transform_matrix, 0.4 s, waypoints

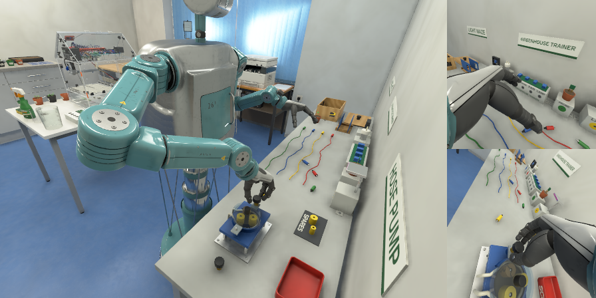R 394 -162 109, -1 0 -100, 52 86 -1, 33, tips 15 23 124, 24 70 126, 7 71 125. L 396 343 202, 66 -40 -63, -59 -80 -11, 96, tips 15 12 123, 21 -106 124, 4 -106 125. Base. Camera 572 -658 575, -46 74 -49, 83 55 4
right matrix: -0.857 0.516 -0.008 0.394 0.516 0.857 -0.003 -0.162 0.005 -0.007 -1.000 0.109; gripper: 0.033; thumb: 0.015 0.023 0.124; index: 0.024 0.070 0.126; middle: 0.007 0.071 0.125
left matrix: 0.459 -0.590 0.664 0.396 -0.445 -0.800 -0.404 0.343 0.769 -0.110 -0.629 0.202; gripper: 0.096; thumb: 0.015 0.012 0.123; index: 0.021 -0.106 0.124; middle: 0.004 -0.106 0.125
base: 0.000 0.000 0.000

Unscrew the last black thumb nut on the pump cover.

right matrix: -0.275 0.961 -0.004 0.394 0.961 0.275 -0.004 -0.163 -0.003 -0.005 -1.000 0.109; thumb: 0.015 0.023 0.125; index: 0.024 0.071 0.126; middle: 0.007 0.071 0.126
left matrix: 0.459 -0.590 0.664 0.396 -0.445 -0.800 -0.403 0.343 0.769 -0.110 -0.629 0.202
